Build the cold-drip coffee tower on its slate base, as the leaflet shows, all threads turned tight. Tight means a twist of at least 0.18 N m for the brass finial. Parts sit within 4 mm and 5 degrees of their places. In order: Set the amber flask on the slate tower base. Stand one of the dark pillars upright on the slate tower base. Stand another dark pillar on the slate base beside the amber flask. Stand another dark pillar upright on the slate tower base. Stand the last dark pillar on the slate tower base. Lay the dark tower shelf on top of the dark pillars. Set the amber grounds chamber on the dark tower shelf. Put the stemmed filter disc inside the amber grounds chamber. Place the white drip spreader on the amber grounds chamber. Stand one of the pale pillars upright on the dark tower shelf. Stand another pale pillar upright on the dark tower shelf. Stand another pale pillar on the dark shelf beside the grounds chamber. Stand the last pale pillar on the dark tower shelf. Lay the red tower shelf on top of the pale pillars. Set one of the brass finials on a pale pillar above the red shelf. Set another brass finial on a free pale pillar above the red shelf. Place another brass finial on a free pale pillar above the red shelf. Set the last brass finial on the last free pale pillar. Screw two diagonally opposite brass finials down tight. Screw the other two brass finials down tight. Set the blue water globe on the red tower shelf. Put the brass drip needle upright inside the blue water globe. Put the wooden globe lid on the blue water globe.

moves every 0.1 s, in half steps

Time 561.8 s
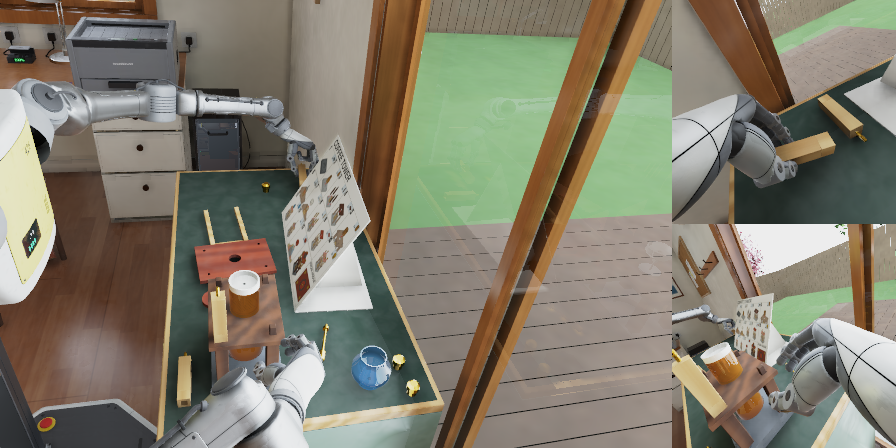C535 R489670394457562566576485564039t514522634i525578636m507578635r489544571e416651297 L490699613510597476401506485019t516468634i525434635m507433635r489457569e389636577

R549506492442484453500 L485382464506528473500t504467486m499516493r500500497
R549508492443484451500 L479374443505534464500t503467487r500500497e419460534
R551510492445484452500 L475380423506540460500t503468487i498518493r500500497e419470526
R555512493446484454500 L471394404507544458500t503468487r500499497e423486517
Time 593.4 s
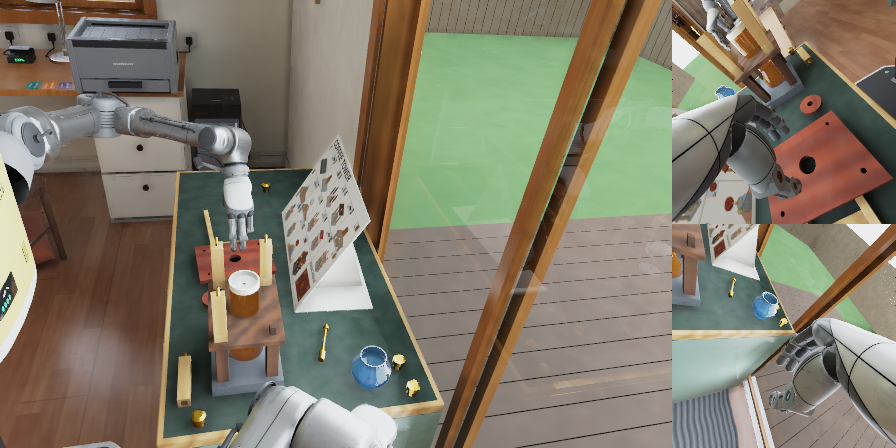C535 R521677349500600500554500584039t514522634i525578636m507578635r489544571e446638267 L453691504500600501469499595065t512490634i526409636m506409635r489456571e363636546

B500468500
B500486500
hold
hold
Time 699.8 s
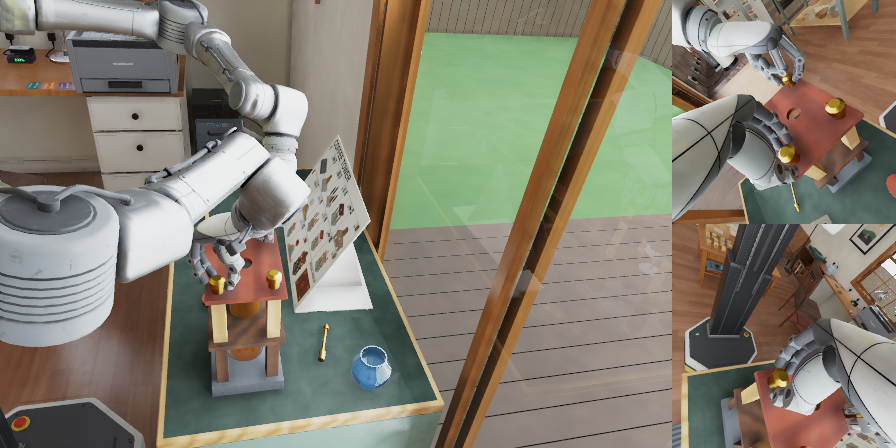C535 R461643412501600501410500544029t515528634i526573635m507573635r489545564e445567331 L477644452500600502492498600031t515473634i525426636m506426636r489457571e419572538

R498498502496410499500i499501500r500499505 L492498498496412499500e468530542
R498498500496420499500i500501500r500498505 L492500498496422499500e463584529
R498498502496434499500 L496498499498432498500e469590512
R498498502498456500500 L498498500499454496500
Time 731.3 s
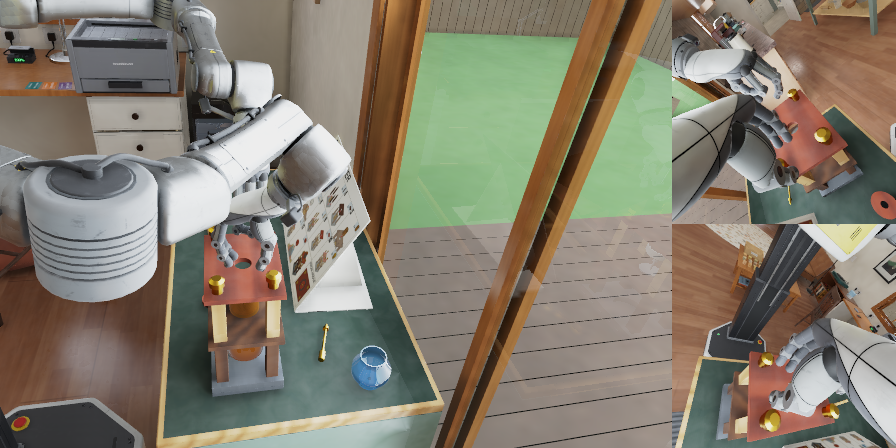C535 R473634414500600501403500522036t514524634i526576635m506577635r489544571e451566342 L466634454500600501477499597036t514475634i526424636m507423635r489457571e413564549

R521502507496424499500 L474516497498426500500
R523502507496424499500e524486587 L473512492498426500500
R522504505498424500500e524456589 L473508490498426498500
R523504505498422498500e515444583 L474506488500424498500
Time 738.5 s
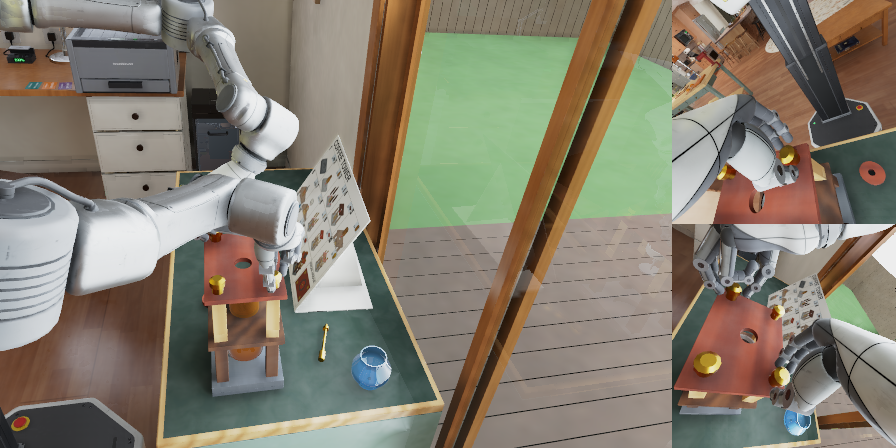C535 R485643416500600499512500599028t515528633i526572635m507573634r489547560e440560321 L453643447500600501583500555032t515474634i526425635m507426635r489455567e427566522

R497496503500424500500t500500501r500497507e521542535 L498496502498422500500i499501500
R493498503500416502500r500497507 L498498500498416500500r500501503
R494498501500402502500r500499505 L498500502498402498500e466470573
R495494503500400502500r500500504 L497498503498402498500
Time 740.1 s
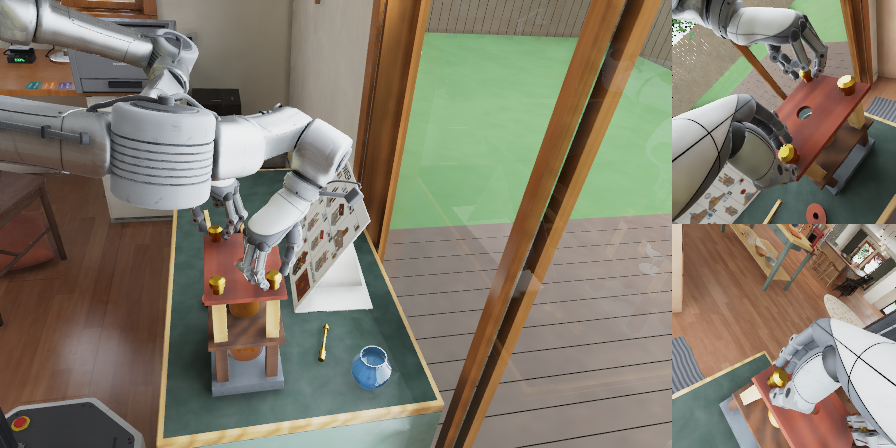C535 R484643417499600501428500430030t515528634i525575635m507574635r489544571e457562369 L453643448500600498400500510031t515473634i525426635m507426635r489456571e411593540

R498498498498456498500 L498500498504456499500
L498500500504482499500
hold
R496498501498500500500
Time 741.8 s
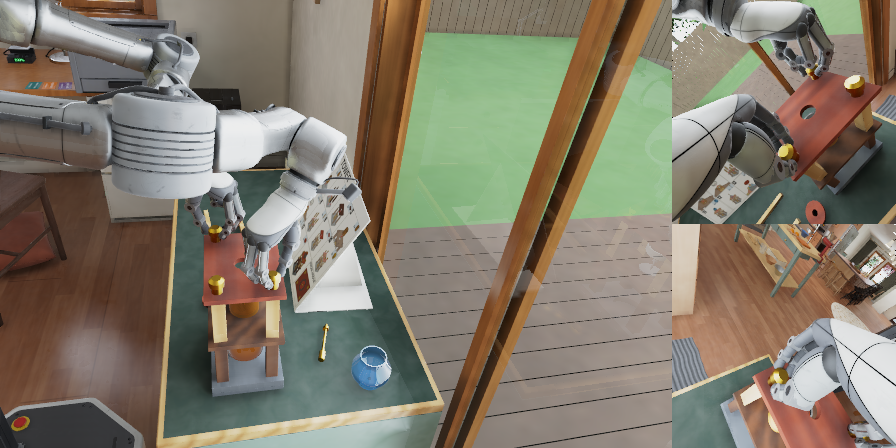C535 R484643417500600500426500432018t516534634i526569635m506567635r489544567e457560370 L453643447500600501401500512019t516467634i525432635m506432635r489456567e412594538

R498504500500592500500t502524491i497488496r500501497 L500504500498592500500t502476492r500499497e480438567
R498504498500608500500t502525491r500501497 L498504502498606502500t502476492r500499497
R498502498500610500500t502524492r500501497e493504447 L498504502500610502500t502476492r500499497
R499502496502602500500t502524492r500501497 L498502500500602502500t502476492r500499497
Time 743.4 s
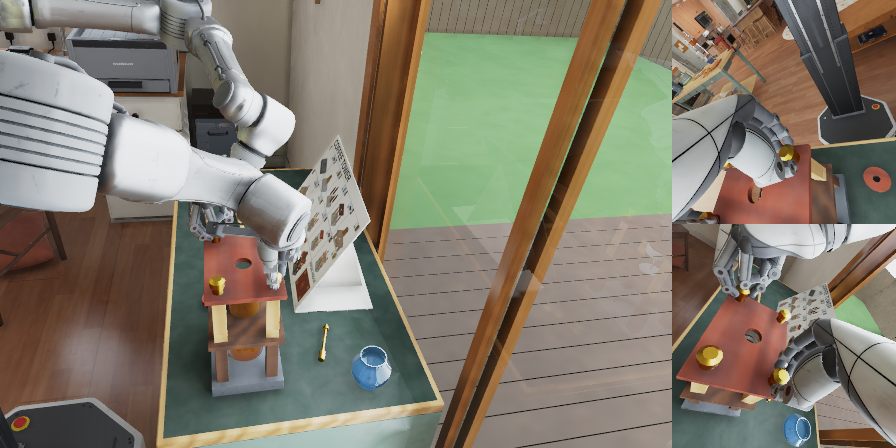C535 R485643416500600500511500599018t516533634i525569635m507567635r489546560e445539334 L453643447500600500581500559019t516467634i525432635m507432635r489454560e426568526

R493502503500528500500t502524491e498496498 L498502502500530500500t501476491
R491502502500524500500t502524491e489548457 L498502502502526500500t501476492
R492502498500524500500t502524491e483568443 L497502497502526500500t501476492
R494502499502524498500t502524492e486564458 L497502497502524500500t501476492i499513496
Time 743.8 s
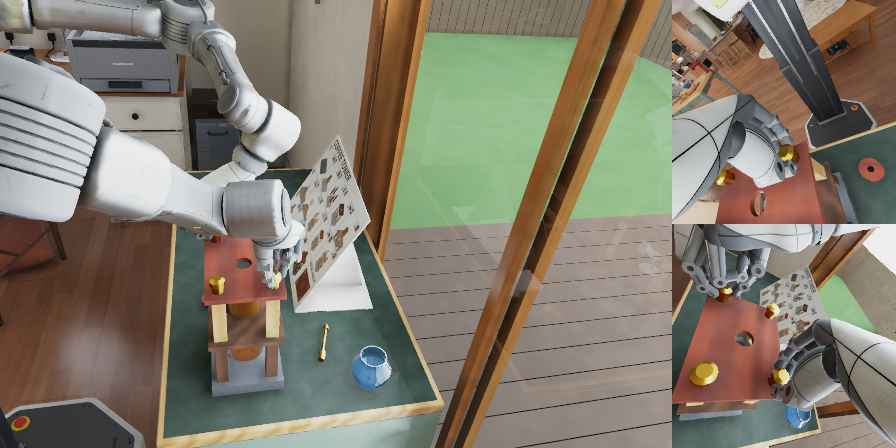C535 R484643416499600499530501595018t516533634i525569635m507567635r489546560e443542329 L453643447500600500591500541019t516467634i525432635m506433635r489454560e428568520

R496502501502524498500t502524492 L496502501500524500500t500476492
R495502503500526500500t502524492 L497502503500524500500t500476492
R495502503500526500500t502524491 L497502503500526500500t500476491i498512496
R495502503500532500500t502525491 L496502501500534500500t500476491e510496463
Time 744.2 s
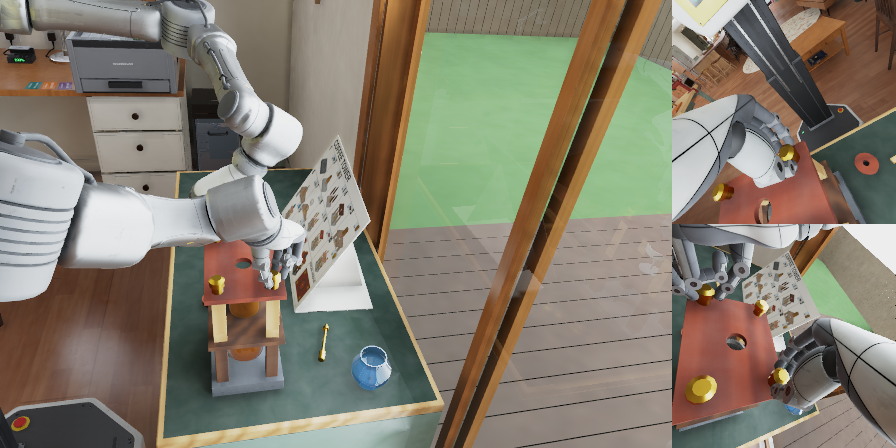C535 R484643416499600500547500588018t516533634i525569635m507567635r489546560e440552322 L453643447500600500597500525018t516467634i526432635m506433635r489454560e429569516

R495502503500544500500t501525491 L496502499500544500500t500476491e512484455
R496502501500540498500t501524491 L496502499502540500500t500476492
R496500501500528498500t501524491 L496500501502528500500t500476492
R497500503500514498500t501524492 L497502503500514500500t500476492
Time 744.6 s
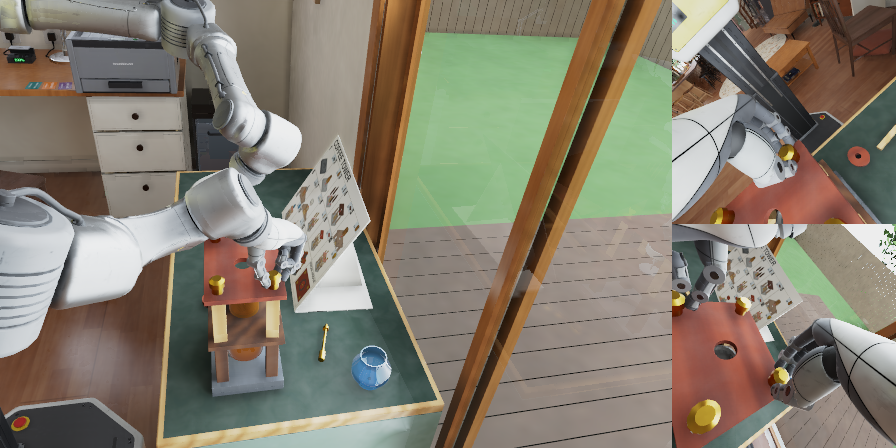C535 R484643416500600500568500574018t516533634i525569635m507567635r489546560e438561319 L453643447500600500600500499018t516467634i526432635m506433635r489454560e431566509

Rt501524492 L497502503t500476492
Rt501524492 Lt500476492
Rt501524491 Lt500476492
Rt501524491 L498498502t500476492
Rt501524491 Lt500476492
Rt501524492 Lt500476492
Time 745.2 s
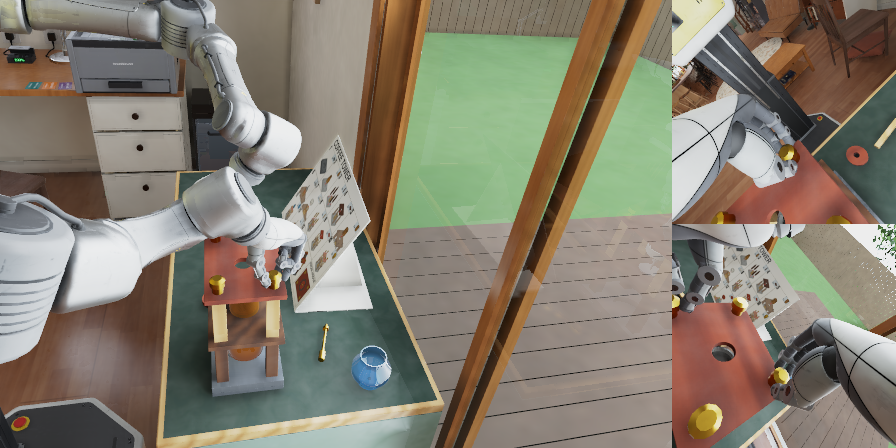C535 R484643416500600500569499572018t516533634i525569635m507567635r489546560e438562319 L454643447500600500600500497018t516467634i526432635m506433635r489454560e431566509

Rt501524492 Lt500476492
Rt501524492 Lt500476492
R496500501498500500500t500513496i499494498m500495498 L496500501t500487496i499506498m500505498
Rt500501500i500500501m500499500 L496502501t500500499i500501500m500501500
R495500503t500499500i500501500m500501500 L496500501500498498500t500501500i500499500m500499500
R495498503500498500500
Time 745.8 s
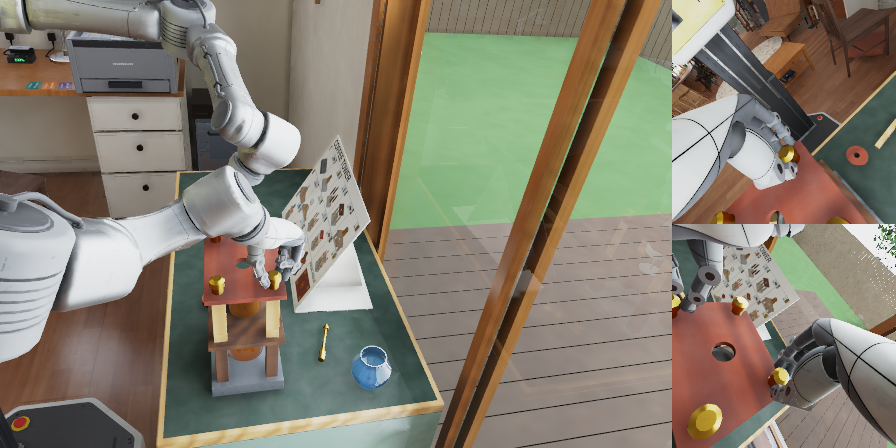C535 R484643416500600500569500572022t515531634i526570636m507569635r489546560e438562319 L453643447500600500600500498022t515470634i526431635m506432635r489454560e431566509

R495496503500486500500t500500499i500501500m500501500 L498496502500488500500t500499500i500499500m500499500
R498496502500472500500t500499500i500501500m500501500 L498496502500472500500t500500499i500499500m500499500
R497496503500464500500t499497500i500504500m500504500 L497496503500464500500t499503500i500495500m500495500
R497496503500464500500t499496500m500504500 L495498503500464500500t499504500i500495500m500496500
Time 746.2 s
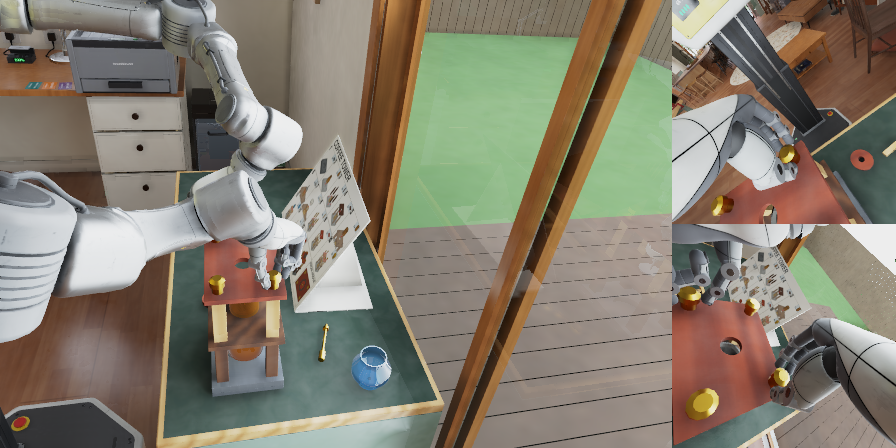C535 R484643416500600500554500584026t515529634i526573635m507571635r489546560e439557320 L453643447500600501598500517027t515471634i526428635m506428635r489454560e430566513

R496498501500466500500t500498500i500502500r500500501 L496498501498468500500i500497500e496500520
R496498501500468500500t500499500r500498505 L498498502498468500500t500501500m500499500r500502505
R498498502500468500500m500501500r500497507 L498498502498468500500i499500500
R498498502500468500500r500497507 L496498501500468500500m501499500r500501506
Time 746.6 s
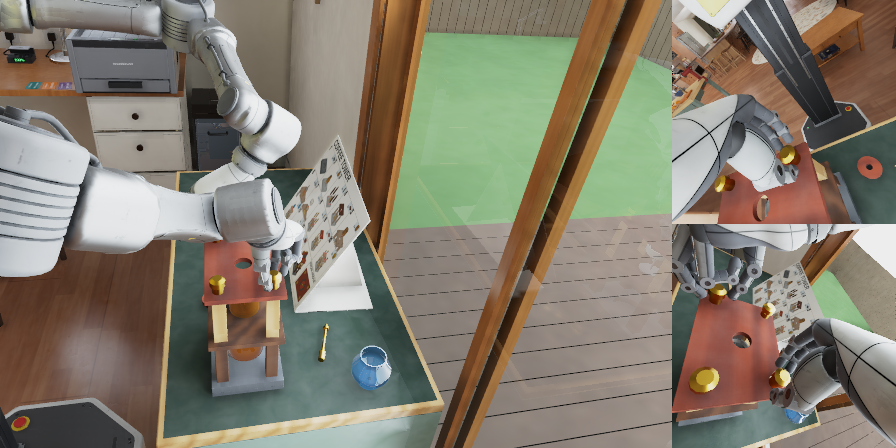C535 R484643416500600500532500595030t515527634i526574635m507574635r489544566e441548325 L453643447500600500592500540031t515473634i526426635m506427635r489456565e428566518

R500498502498470500500r500499506 L497498503500470500500r500501506
R500496500496468499500e521454554 L497498503498466500500r500501506
R497496503496460499500 L497498503498460500500
R489498506500452502500r500500501 L496498501498454500500e489494532
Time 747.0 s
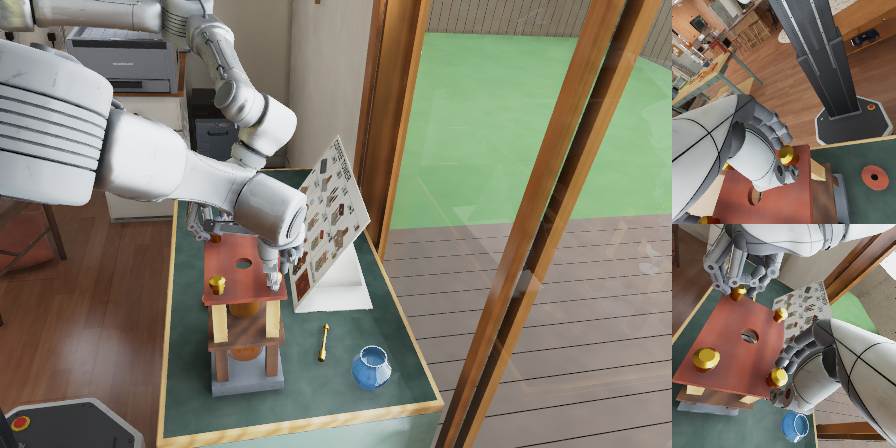C535 R485643417501600499507501600030t515527634i526574636m507574635r489543571e445539333 L453643448500600500578500563031t515473634i526426635m507426635r489457571e426566525

R490500500500450502500 L498498500500452500500
R494498499500448502500 L498498500500450500500
R496498501500430502500e522560531 L498500502498432500500e477480552
R495498503500406500500 L499500504498408498500
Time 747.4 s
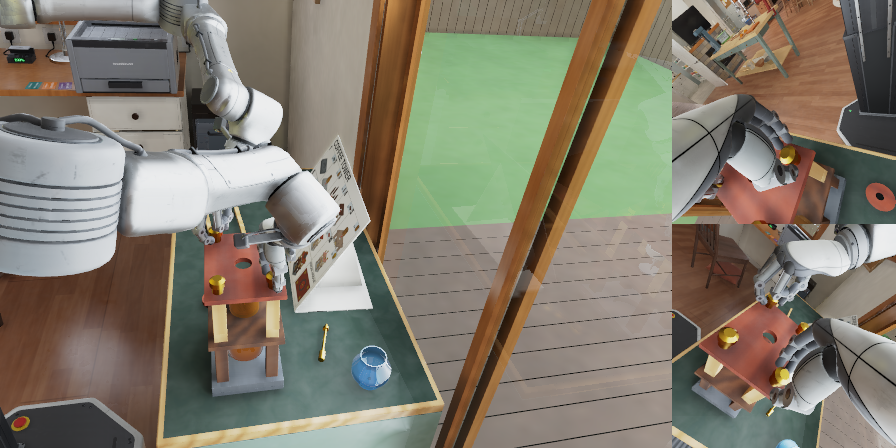C535 R484643416500600500462500593030t515527634i526574636m507574635r489543571e446552332 L454643447500600501543499590031t515473634i526426635m507426635r489457571e423562534

R494498507500406500500e536546571 L497498505498410498500e479442542
R495500503498424502500 L495498505498426500500e488426516
R498498500498436502500 L496498501498438500500e496438501
R498498498498440500500 L494498499500442500500e484500527
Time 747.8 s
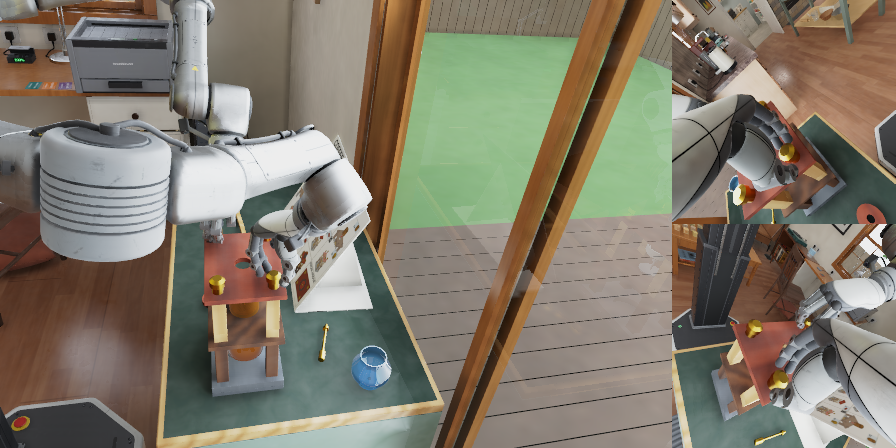C535 R484642417500600501419499559030t515527634i526574636m507574635r489543571e452559344 L454643447499600501491499600031t515473634i526426635m507426635r489457571e419548539

R498500498498434500500 L491498496500438500500
R498502502496428499500 L494502501498430498500
R497498503496422499500 L497500505499422496500e457644546
R497498503497410497500e514508577 L499500506499410496500
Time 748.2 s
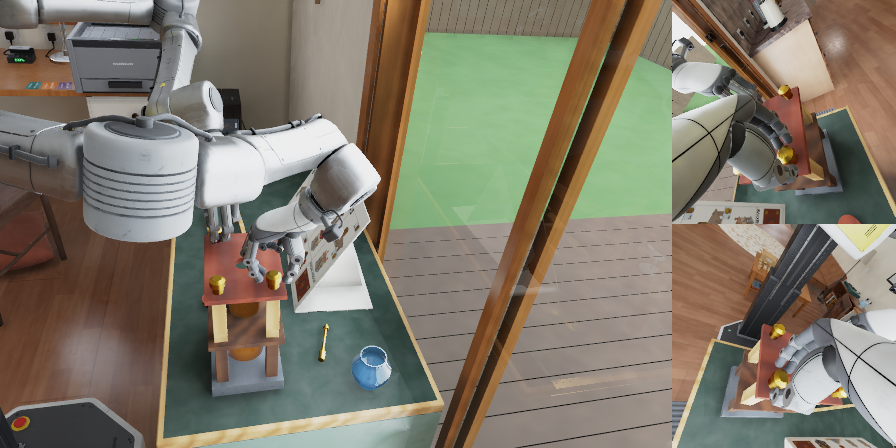C535 R484643417500600501401500510030t515527634i526574636m507574635r489543571e455562356 L453643447499600500443499582031t515473634i526426635m507426635r489457571e413567549

R496498499498396498500 L500500502500396498500
R498498498498388500500e508502569 L500498498500388498500
R499500496496390499500 L499500496503390497500
R498500498497408497500 L499500496503408497500
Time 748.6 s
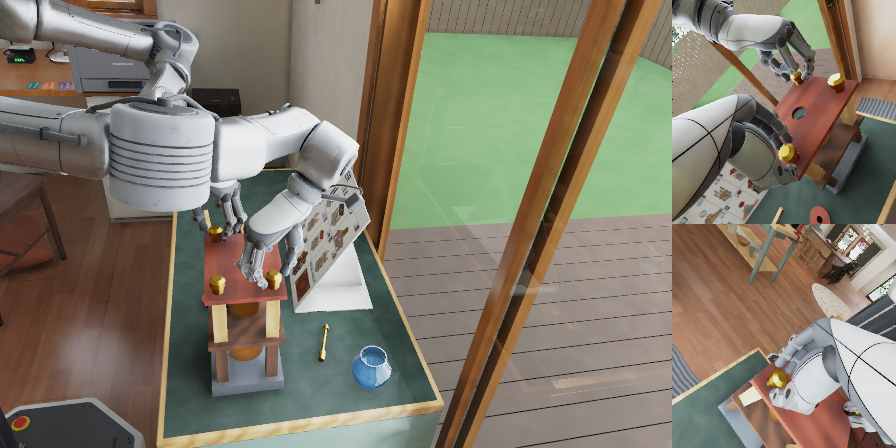C535 R484643417499600501422500438030t515527634i526574636m507574635r489543571e457562368 L453643447499600499402500520031t515473634i526426635m507426635r489457571e411590543

R498500498497432497500e501494523 L498498498502432498500e521536441
R500498500498462498500 L498498500502464498500
L498498502504488499500
hold
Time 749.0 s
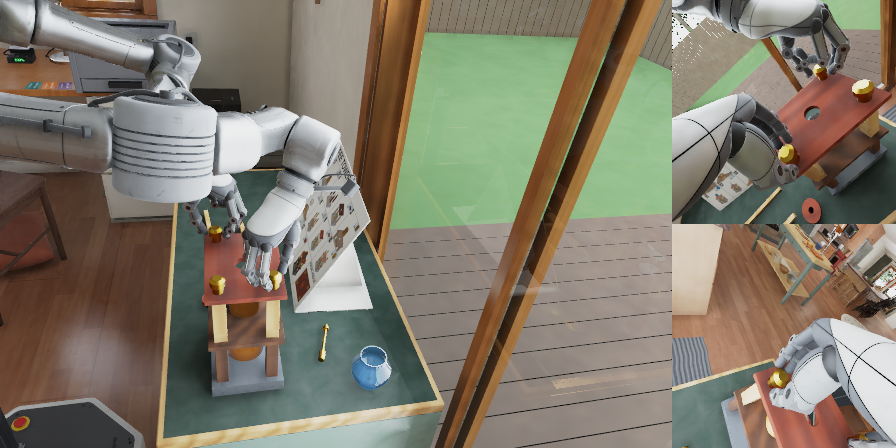C535 R484643417500600500438500421030t515527634i526574636m507574635r489543571e457561370 L453643447500600499400500497031t515473634i526426635m507426635r489457571e414595535

R496498499
L498500500
hold
hold
R498498500t500503500i500496500m500497500 Lt500498500i500503500m500503500
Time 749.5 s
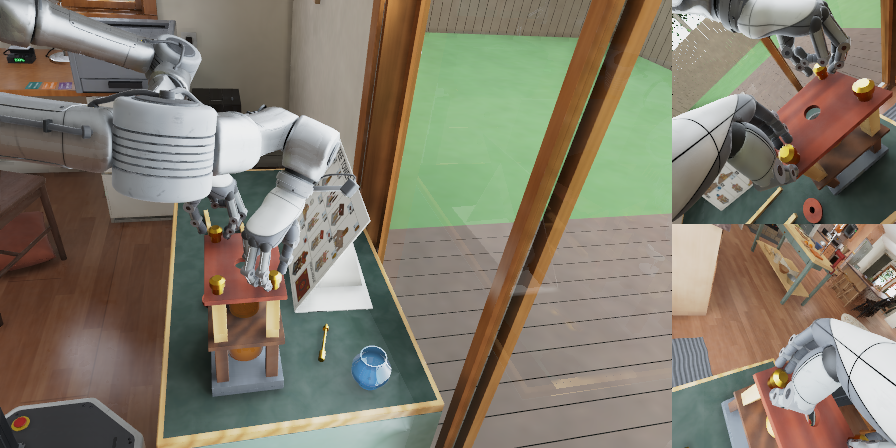C535 R484643416500600500438500422030t515527634i526574636m507574635r489543571e457561370 L453643447500600500400500497031t515473634i526426635m507426635r489457571e414595535

Rt501504500i500495500m500495500 L498498500t501496500i500505500m500505500
Rt501504500i500494500m500495500 Li500505500m500505500
Rt500501500i500494500m500495500 Lt500497501i500505500m500505500
Rt500499500i500497500m500495500 Lt500497501i500505500m500505500
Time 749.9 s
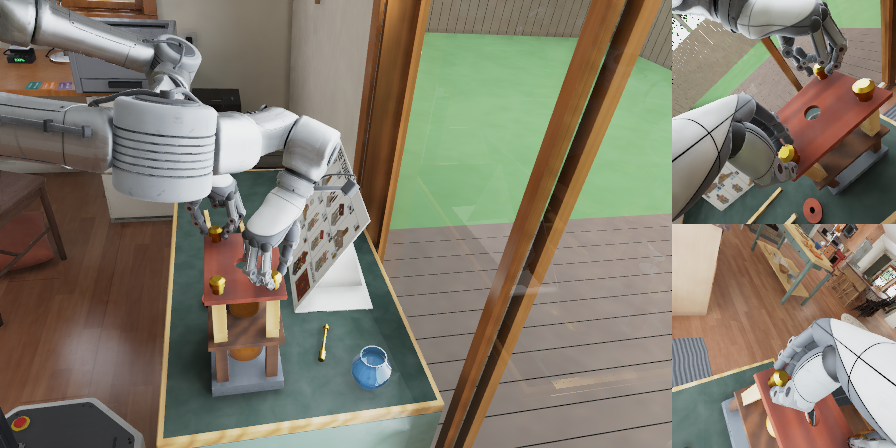C535 R484643416500600500438500422022t515530634i526568636m507569635r489543571e457561370 L453643447500600500400500497023t515470634i526431636m507431636r489457571e414595535

Rt500501500m500499500 L498498500500502500500t500497499i500502499m500502499
R498498500500502500500t501512497i499495498m500497498r500500499 L498500500t501487496i499506498m499505497r500500498
R498500502500508500500t502521494i498491497m499493496r500500497 L498502502500506500500t502477492i498510496m499509495r500500497
R498502502500526500500t502519495 L496502501500524500500t502476491i498511496m499511495r500500497
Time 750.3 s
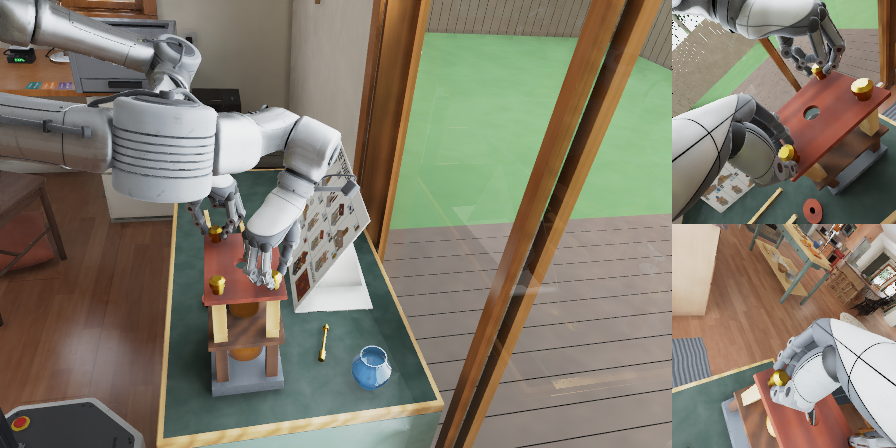C535 R484643416500600500436500423020t515531634i526567636m507568635r489543570e457561370 L453643447500600500400500499020t516468634i526432635m506432635r489457569e414594535

R498504500500546500500t502518495i498490497m499492497r500500497 L496504499500546500500t502476492i498513496m500512496r500500497
R496504499500574500500t502519494i498489497m500491497r500500497e499512494 L498504500500574500500t502477492r500500497
R496502499500596500500t502522493i498488496m500490496r500500497 L498502502500596500500t502477492r500500497
R498502500500608500500t502524492i498487496m500490496r500500497 L500504502498606502500t502477492r500499497e487416559
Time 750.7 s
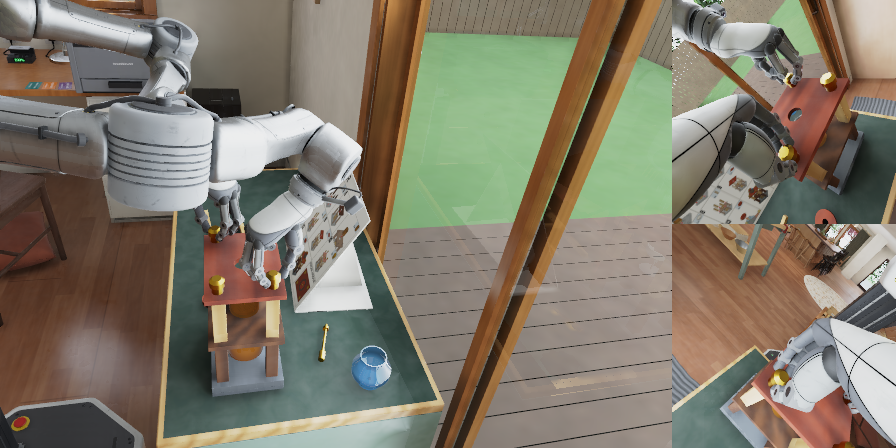C535 R484643417500600499408500462019t516532634i526567636m507567635r489543566e457562367 L453643447500600501411500546019t516467634i526433635m507433635r489457566e411586545

R498504498502610500500t502525491r500501497 L498504502498608502500t502477492r500499497
R498502498502600500500t502525492r500501497e490500441 L498504500498598502500t502476492r500499497
R499502496502590500500t502524492 L496504499500588502500t502476492r500499497
R498502498502580500500t502524492r500501498 L498504502500578502500t502476492i498512496
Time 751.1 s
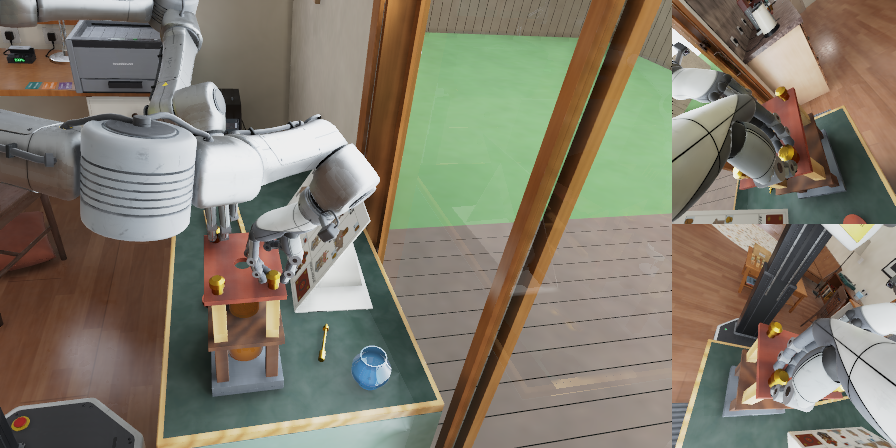C535 R484643417500600499405500532018t516532634i526567636m507567635r489544562e454562354 L453643447500600501463499593019t516468634i526433635m507433635r489455562e414563547

R497502497502570500500t502524491i498487495e482496441 L502502502500568500500t502476492r500499499e537398442
R497502497502564500500t502524491r500501499 L504502501500560500500t502476492r500499499e522482464
R498502500500560500500t502524492r500502499 L498502500500560502500t502476492e512552484
R498502502500572500500t502524492 L496504501502572502500t502476492
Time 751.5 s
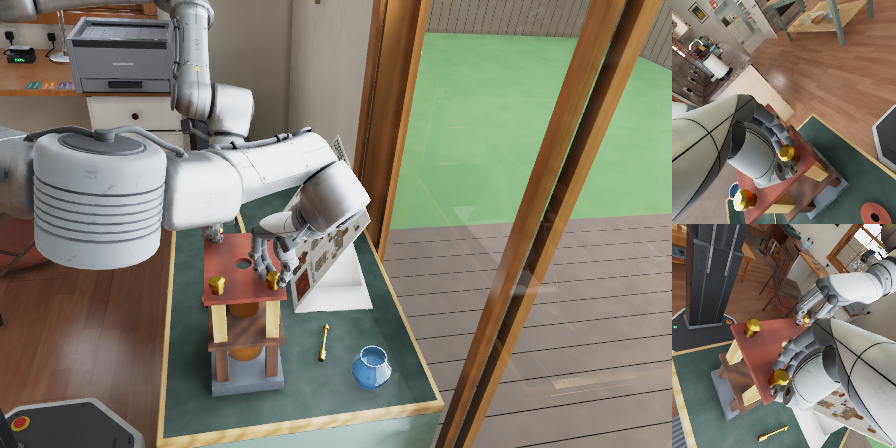C535 R484643416500600499430500572018t516532634i526567635m507567635r489546561e451559342 L454643447501600500508500600019t516468634i526433635m507433635r489454560e419554541

R498502502500592498500t502524492e473466437 L495502503502592502500t501476492
R497502497500598498500t502524492 L494502499500596502500t501476492
R497502495502586498500t502524492 L495502497500586502500t501476492
R498502500502578498500t501524492e489432494 L496502499502578500500t501476492
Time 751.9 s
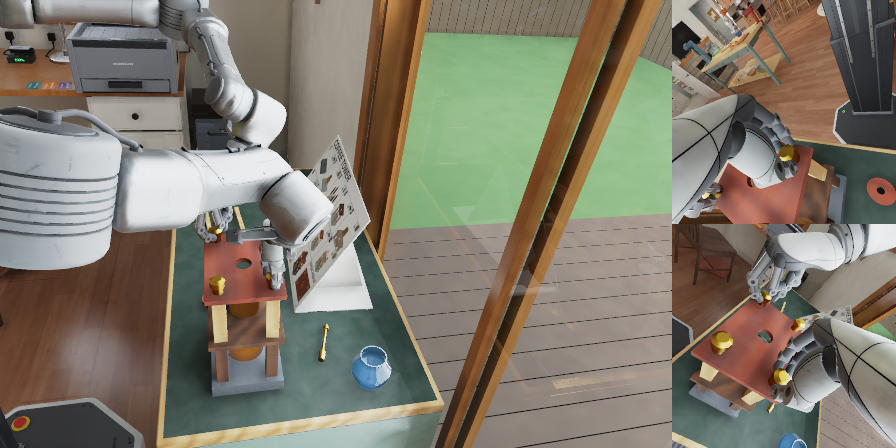C535 R484643416500600499486501599018t516532634i527567635m507567635r489547560e445550331 L453643447501600499565500576019t516468634i526433635m507433635r489454560e424565531

R498502502502564498500t501524492 L498502502502564500500t501476491
R498502500500546498500t501524492e502438527 L498502502502548502500t501476491
R494502501500532500500t501524492 L498502502502536502500t501476492
R491502502502530500500t501524492 L498502502502530500500t501476492e511498466
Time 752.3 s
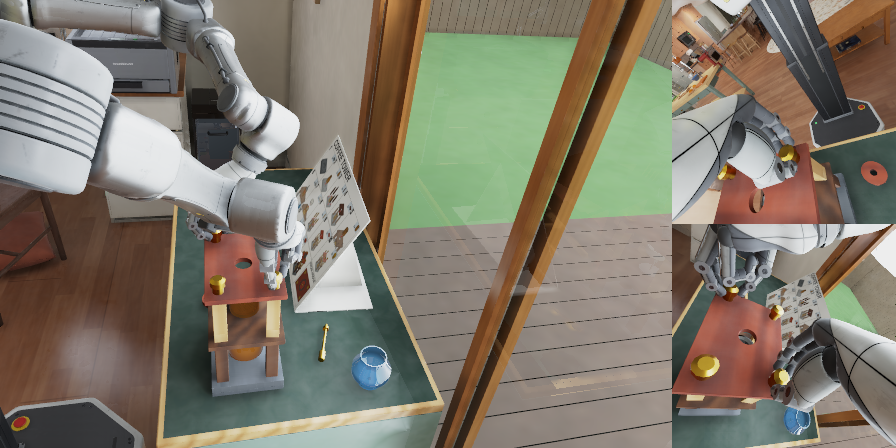C535 R485643416500600499523501597018t516532634i527567635m507567635r489547560e445537333 L453643447500600499588500547018t516468634i526433635m507433635r489454560e427568521

R492502500502530500500t501524492 L498502500502530498500t501476492
R494502499500530498500t501524492 L496502499502530500500t501476492
R496502501500530498500t501524492 L496502501500530500500t501476492
R496502501500536500500t501524492 L495502503500534500500t501476492
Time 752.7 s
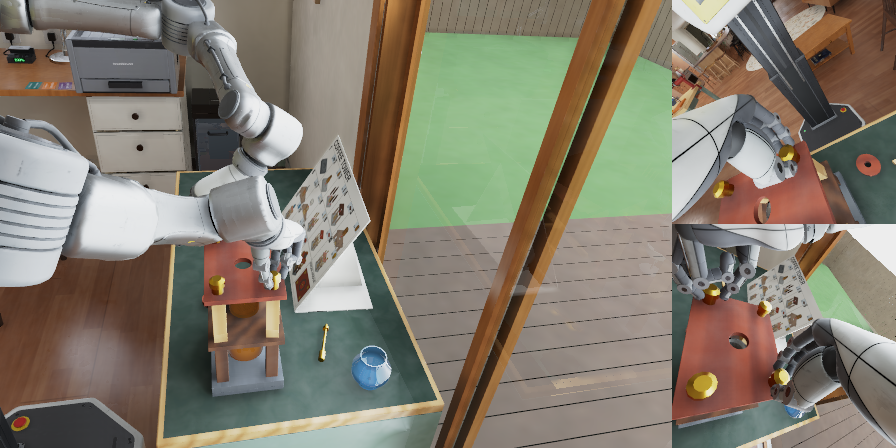C535 R484643416500600499543500590018t516532634i527567635m507567635r489547560e441550324 L453643447500600499596500528019t516468634i526433635m507433635r489454560e429567516

R495502503500544500500t501524492 L495502503502544500500t501476492e512498452
R496502501500544498500t501524492i497487496 L498502502502544500500t501476492e513488450
R496500499502532498500t501524492 L498502500500532500500t501476491
R498500502500518500500t501524492 L498502502500518498500t501476492
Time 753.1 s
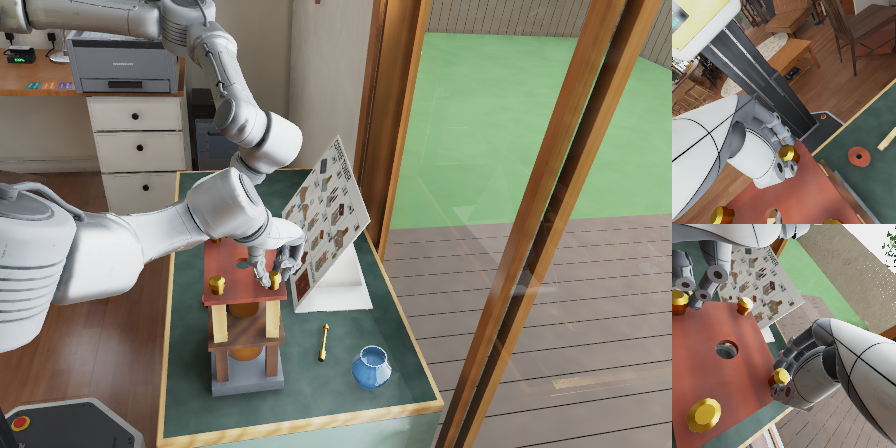C535 R484643416500600500566500575018t516533634i526567635m507567635r489547560e439560320 L453643447500600499600500501019t516468634i526433635m507433635r489454560e431565509

Rt501524492i497486495 Lt501476492
Rt501524492 Lt501476492
Rt501524492 Lt501476492
R496500499t501524492 Lt501476492
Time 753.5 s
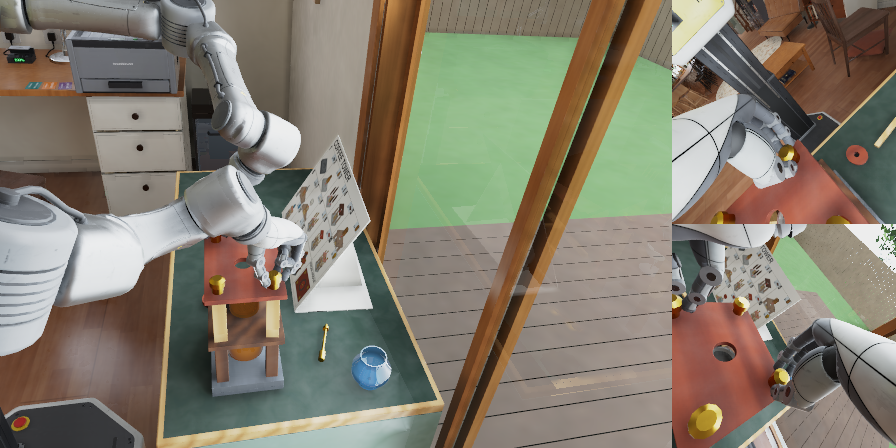C535 R484643416500600500568500573018t516532634i526567635m507567635r489547560e439561320 L453643447500600500600500498019t516468634i526433635m507433635r489454560e431565509

Rt501524492 L498498502500500500500t501476492
Rt501524492 Lt501476492
Rt501524492 Lt501476492
Rt501524492 Lt501476492
Rt500516495i498491497m500493497 Lt500484495i498508498m500507497
R496502501502500498500t500504499i500498499m500498499 L496502501502500500500t500496499i500502499m500502499
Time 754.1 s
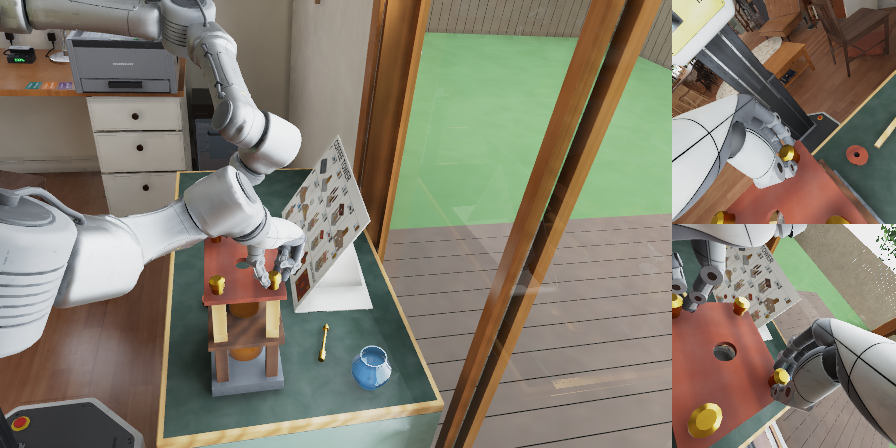C535 R484643416500600500568500573018t516532634i526567635m507567635r489547560e439561320 L454643447500600500600500498019t516468634i526433635m507433635r489454560e431565509

R496502501502498498500t500499500i500501500m500501500 Lt500501500i500499500m500499500
R496500501500496500500 L496500499500496500500
R498498502498492500500t500499500i500501500m500501500 L498498502500490500500i500499500m500499500
R497496503498478500500t500499500 L497496503500476500500t500501500i500499500m500499500
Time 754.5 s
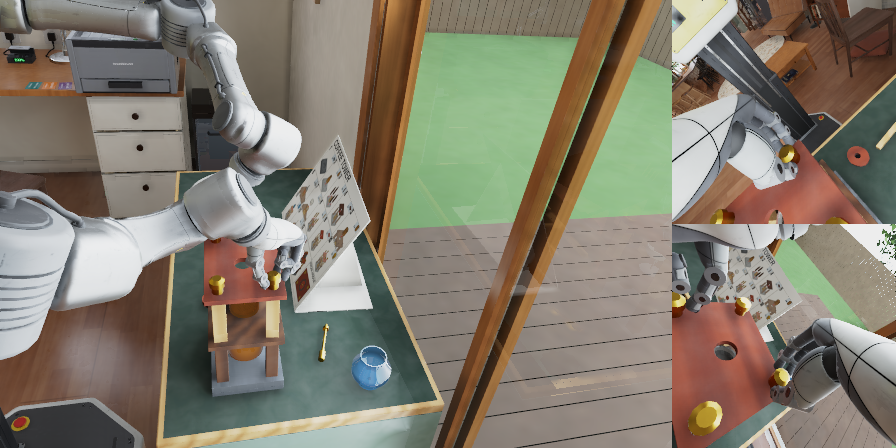C535 R484643416500600500566500575022t515530634i526569636m507569635r489547560e438561319 L453643447500600500600500501023t515470634i526431635m507431635r489454560e431565509

R498496502500466500500t499497500i500503500m500504500 L497496503500466500500t500503500i500496500m500496500
R498496502500466500500t499496500i499506500m500505500r500498504 L496498501498466500500t499504500i500496500m500495500
R498496502500470500500i499505500m500505500r500497507 L496498501498470500500t500502500r500501502e496498520
R496496501500472500500t500499500i499502500m500502500r500497507 L496498501500472500500i500498500r500501505
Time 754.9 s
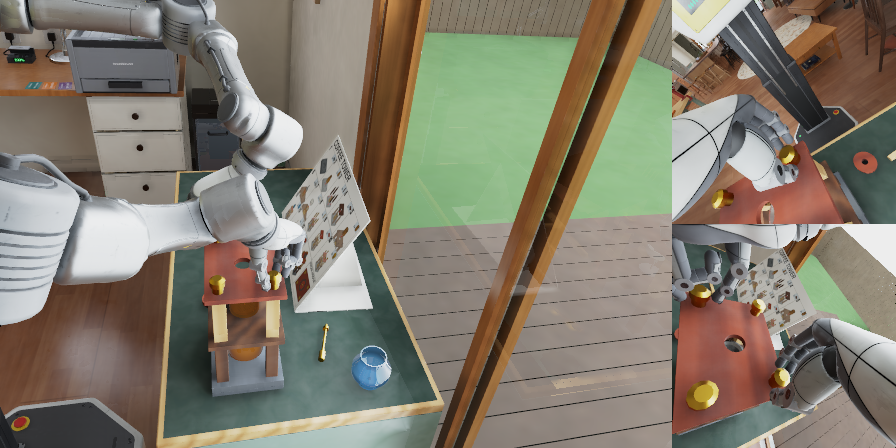C535 R484643416500600500547500588031t515527634i526574636m507574635r489545564e440554322 L453643447500600500597500524030t515473634i526427635m507426635r489454560e430565514

R498496502500472500500r500499506 L500498502500472498500i499499500r500501506
R497498503500472502500r500500504 L498498502498472500500r500501506
R497498503498470502500r500500503 L498498502498472500500r500501505
R500498500498472500500 L497498503498472500500r500501505
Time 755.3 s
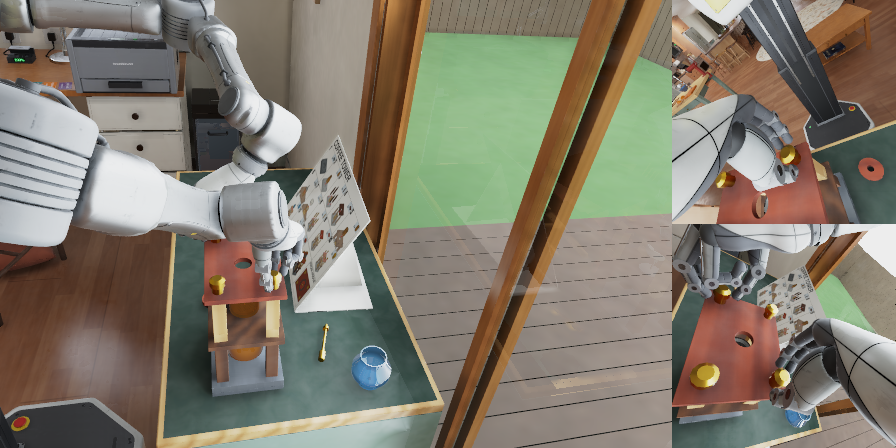C535 R484643416499600500528500596031t515527634i525574636m507574635r489544570e443541330 L454643447500600500590500543031t515473634i525426635m507426635r489456568e428565520

R500498502498470498500 L495498503500468500500
R495498503498458498500 L495498503500456500500e489494532
R489498502498446502500 L496500499500448500500
R492498498500442502500 L498498500498444500500
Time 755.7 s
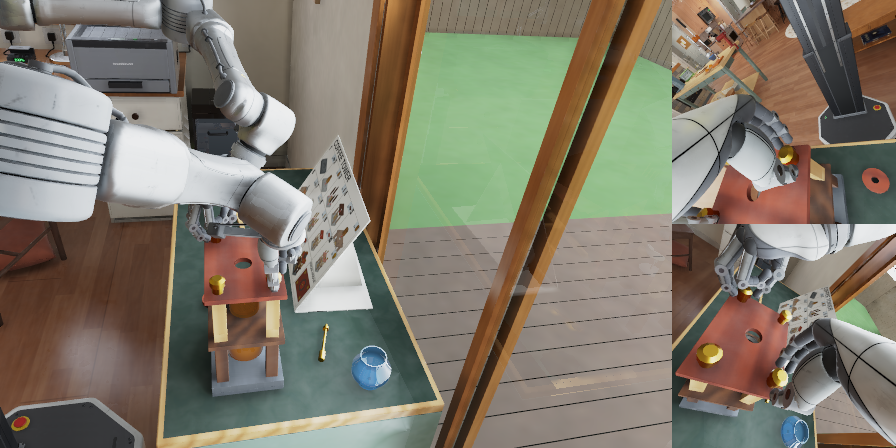C535 R485643416501600499499501600031t515527634i525574635m507574635r489543571e445545331 L453643447500600501574500568031t515473634i525426635m507426635r489456571e426563527

R494498501500432502500e518568520 L498500502498434500500e479482551
R495498503498410502500 L499500506500412498500
R494498507500406502500e535556567 L499498506500408498500
R495498505500422502500e529540564 L497496505498424500500
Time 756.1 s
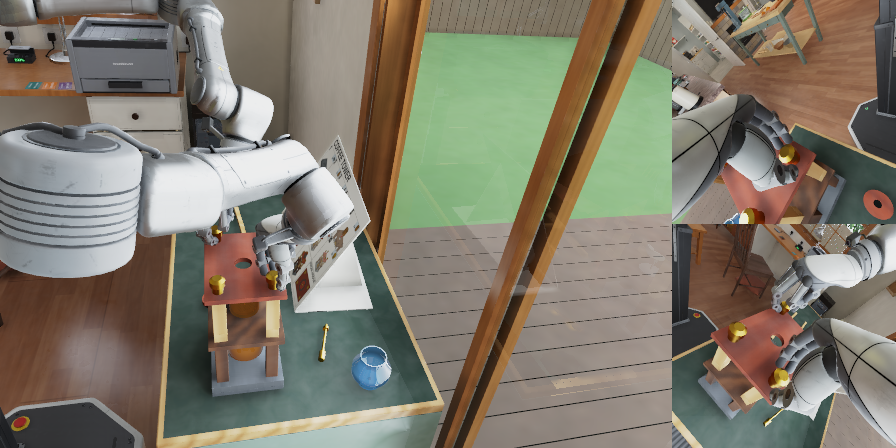C535 R484643416500600500445500583031t515527634i525574635m507574635r489543571e449557337 L454643447500600502525498597031t515473634i525426635m507426635r489456571e421555537

R496498501498440500500 L496496501497442497500
R497500495498450500500 L496498499498450498500e498434491
R497500497498450500500 L495498497500452500500e495474503
R498500500498444500500 L493500496500448500500e477564548
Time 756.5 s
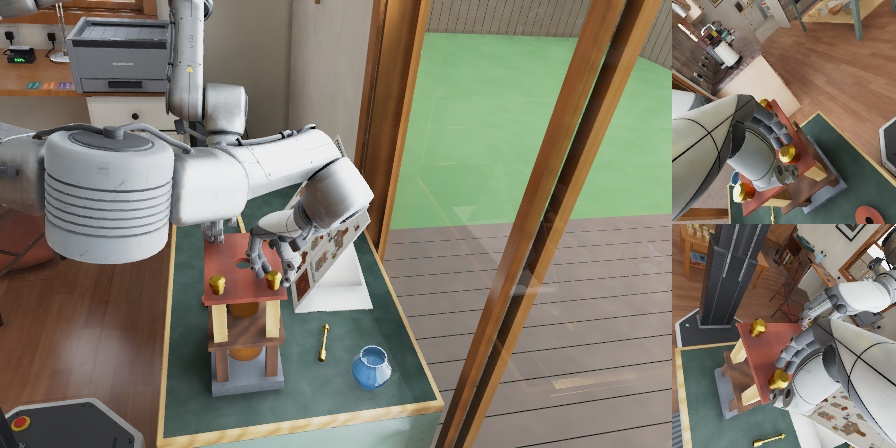C535 R484643416500600501416500555031t515527634i525574635m507574635r489543571e452560346 L454643447499600501486499599031t515473634i525426635m507426635r489456571e419544538

R499500504498436500500e518514567 L492502500498438500500e481570543
R499498506498432500500 L496500507498430498500
R498496502496420499500 L497498503498420498500e463652541
R495500497496402499500e512508576 L496502501500402498500
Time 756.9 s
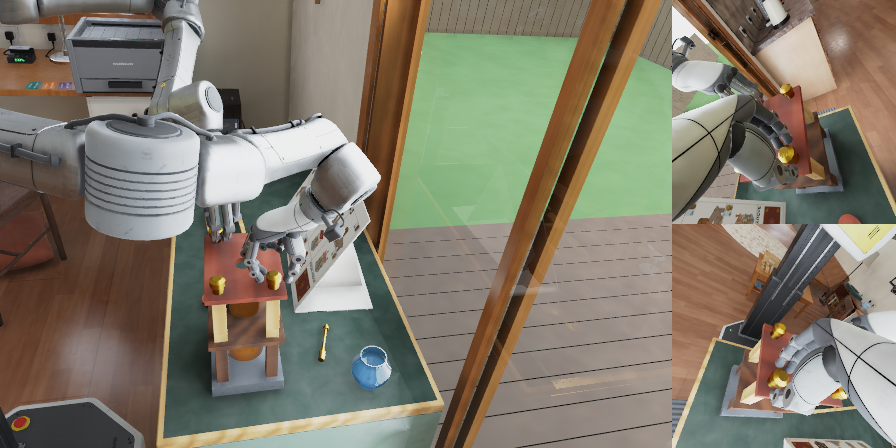C535 R484643417500600501400500508031t515527634i525574635m507574635r489543571e455562358 L453643447499600500442499581031t515473634i525426635m507426635r489456571e414565548

R496498499498390500500 L498500502500390498500
R498498500498388498500e509498565 L498498498501388496500
R498500498498402498500 L499500496500400498500
R498498498497422497500 L498498498502422498500
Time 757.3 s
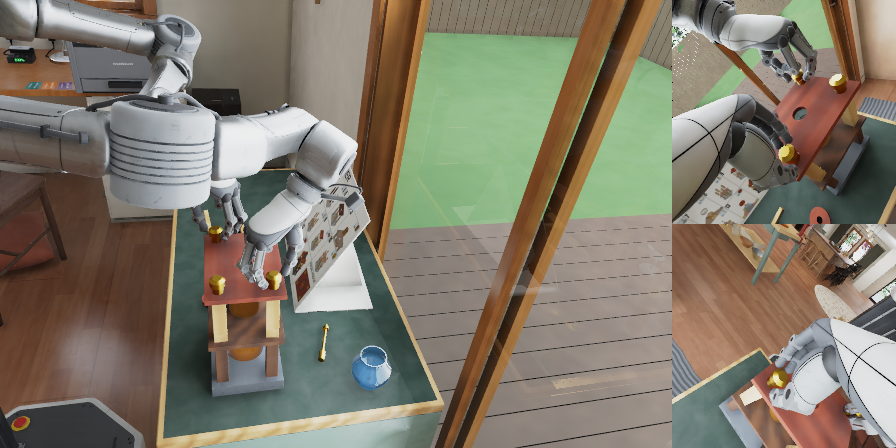C535 R484643417499600501422500437031t515527634i525574635m507574635r489543571e457561369 L453643447500600499402500519031t515473634i525426635m507426635r489456571e414587541

R498500498497450497500 L498500500504450499500
R498498500498478500500
L498500502502494500500
L496500501
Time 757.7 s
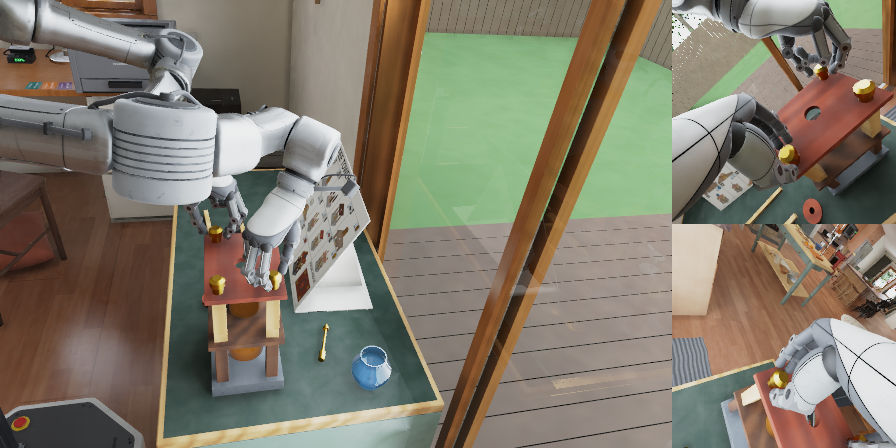C535 R484643416499600500438500421031t515527634i525574635m507574635r489543571e457561370 L454643447500600500400500496031t515473634i525426635m507426635r489456571e415592535

Rt500499500 Lt500501500
Rt500503500i500496500m500497500 Lt500497500i500503500m500504500
R496500499500500498500t501504500i500495500m500496500 L498498500t501496500i500505500m500505500
Ri500495500m500496500 Lm500505500
